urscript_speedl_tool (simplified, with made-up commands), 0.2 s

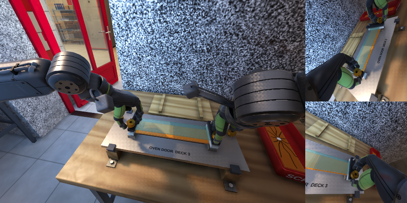R 191 294 236, 0 100 0, 50 1 86, 29, tips 13 25 124, 24 69 126, 6 68 125, -10 43 56, -22 42 51. L -73 296 284, -1 100 -1, -75 -1 -66, 26, tips 14 -27 124, 24 -69 126, 5 -67 124, -10 -43 56, -22 -42 50. Base. Camera 429, 0 59 80, 100 0 0

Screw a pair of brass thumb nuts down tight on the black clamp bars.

right: speedl(in_tool([-0.002, 0.000, 0.000, -0.03, 0.00, -1.81]), a=5)
right: rq_move(177)
right: set_thumb([0.000, 0.000, 0.000])
right: set_index([0.000, 0.000, 0.000])
right: set_middle([0.000, 0.000, 0.000])
right: set_ring([0.002, -0.007, 0.019])
right: set_little([-0.004, -0.004, 0.015])
left: speedl(in_tool([0.001, 0.001, -0.002, 0.00, 0.01, -1.81]), a=5)
left: rq_move(187)
left: set_thumb([0.000, 0.000, 0.000])
left: set_index([0.000, 0.000, 0.000])
left: set_middle([0.000, 0.000, 0.000])
left: set_ring([0.000, 0.000, 0.000])
left: set_little([0.000, 0.000, 0.000])
set_base([0.000, 0.000, 0.00])
